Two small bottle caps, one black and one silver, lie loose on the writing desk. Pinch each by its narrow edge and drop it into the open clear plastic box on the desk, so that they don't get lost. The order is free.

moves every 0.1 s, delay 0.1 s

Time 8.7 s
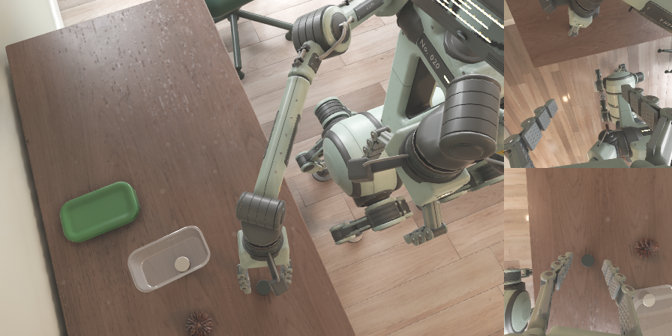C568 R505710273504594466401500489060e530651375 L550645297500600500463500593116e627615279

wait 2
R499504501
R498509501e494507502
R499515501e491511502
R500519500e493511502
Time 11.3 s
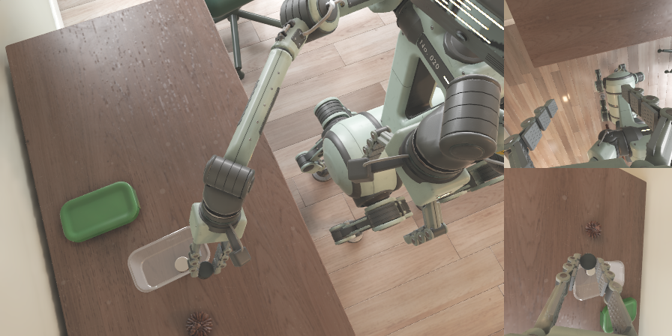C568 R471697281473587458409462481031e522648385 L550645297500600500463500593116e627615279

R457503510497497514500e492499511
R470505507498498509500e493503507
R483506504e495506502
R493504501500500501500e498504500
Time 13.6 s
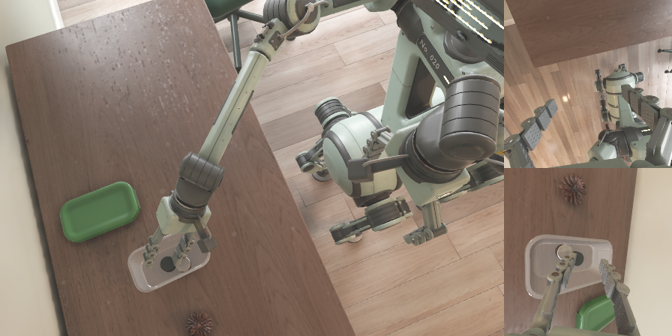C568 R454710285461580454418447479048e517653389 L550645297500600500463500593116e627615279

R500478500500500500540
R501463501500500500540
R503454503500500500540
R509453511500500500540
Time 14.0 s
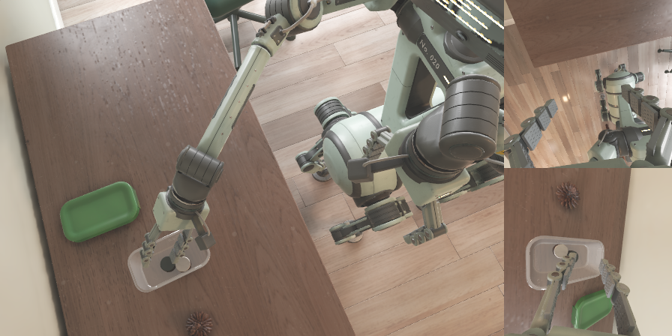C568 R454699286461580454418447479048e519648389 L550645297500600500463500593116e627615279

R516458519500500500540
R523465527500500500533
R527473531
R527480531
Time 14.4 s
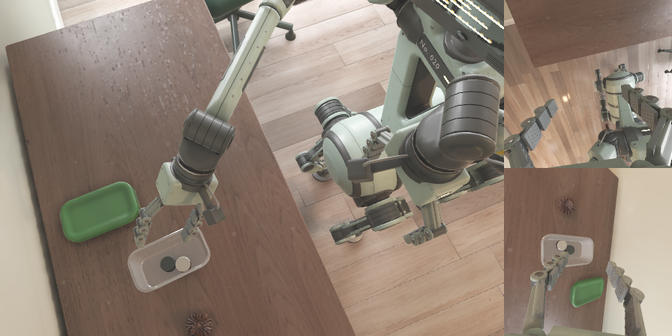C568 R462681295460579454418447479087e521632404 L550645297500600500463500593116e627615279

R524487528
R517493520
R510496513
R505499506
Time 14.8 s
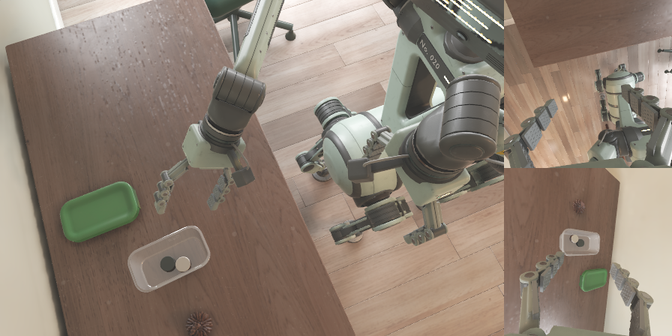C568 R472676305460579454418446479090e524624415 L550645297500600500463500593116e627615279

hold
hold
hold
hold
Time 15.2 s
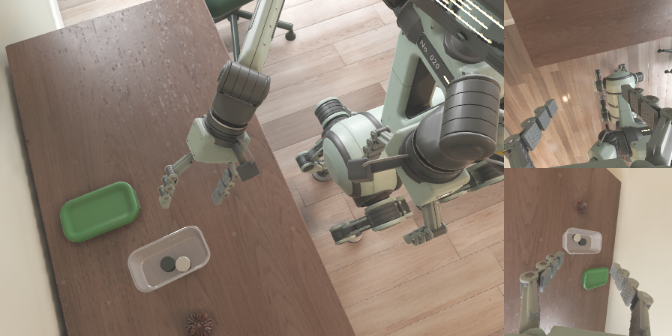C568 R472675306461580454418447479090e524623415 L550645297500600500463500593116e627615279

hold
hold
hold
hold
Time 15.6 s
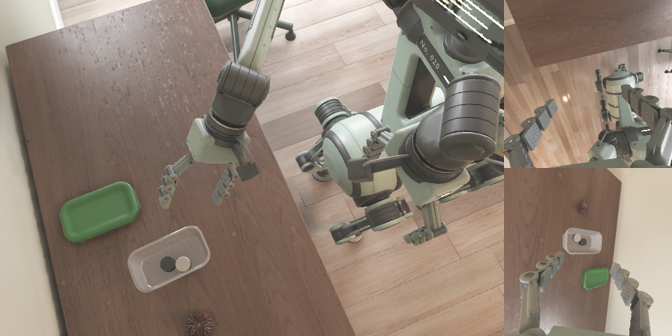C568 R472675306461580454418447479090e524623415 L550645297500600500463500593116e627615279

hold
hold
hold
hold
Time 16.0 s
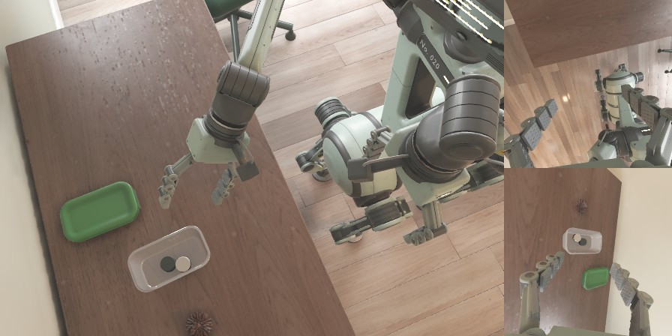C568 R472676306461580454418447479090e524623415 L550645297500600500463500593116e627615279

done
